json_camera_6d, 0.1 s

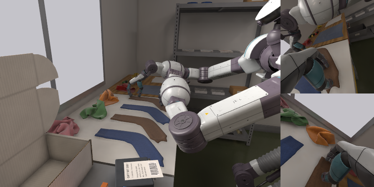R -41 8 1383, -2 95 31, -97 -9 20, 46, tips 21 25 153, 29 91 154, 5 91 154. L 174 77 1195, -1 95 31, 30 30 -90, 46, tips 21 -25 153, 30 -91 155, 5 -91 154. Base. Camera 1273, 1 -95 -31
{"right": {"position": [-0.041, 0.008, 1.383], "rotation": [-0.222, 0.293, -0.930, -0.975, -0.088, 0.205], "gripper": 0.046, "thumb": [0.021, 0.025, 0.153], "index": [0.029, 0.091, 0.154], "middle": [0.005, 0.091, 0.154]}, "left": {"position": [0.174, 0.077, 1.195], "rotation": [0.953, -0.087, 0.292, 0.304, 0.299, -0.905], "gripper": 0.046, "thumb": [0.021, -0.025, 0.153], "index": [0.030, -0.091, 0.155], "middle": [0.005, -0.091, 0.154]}, "base": [0.000, 0.000, 0.000]}

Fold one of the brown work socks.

{"right": {"position": [-0.041, 0.010, 1.383], "rotation": [-0.222, 0.294, -0.930, -0.975, -0.088, 0.205], "gripper": 0.046, "thumb": [0.022, 0.024, 0.153], "index": [0.029, 0.091, 0.154], "middle": [0.006, 0.091, 0.154]}, "left": {"position": [0.174, 0.080, 1.196], "rotation": [0.953, -0.087, 0.291, 0.304, 0.299, -0.904], "gripper": 0.046, "thumb": [0.021, -0.025, 0.153], "index": [0.030, -0.091, 0.155], "middle": [0.005, -0.092, 0.154]}, "base": [0.000, 0.000, 0.000]}
